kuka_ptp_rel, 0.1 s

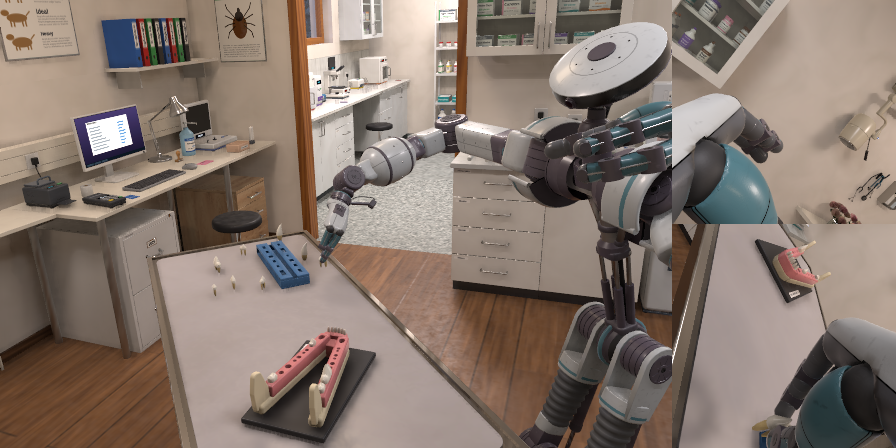R joints 116 88 -115 109 118 -35 -75, 610 -452 79, 44 -3 -90, 32 94 12, 0, tips 22 44 153, 24 72 154, 9 55 80. L joints 47 57 32 123 45 -85 90, 548 583 598, 91 -35 -22, -39 -91 -17, 119, tips 21 14 152, 30 -130 154, 6 -130 154. Torso joints 545. Base. Camera 939 1098 740, -22 -92 -33, -97 25 -5

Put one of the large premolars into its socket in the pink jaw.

R: PTP_REL {A1 0.19, A2 -0.04, A3 0.29, A4 0.35, A5 -0.59, A6 -0.23, A7 0.94}
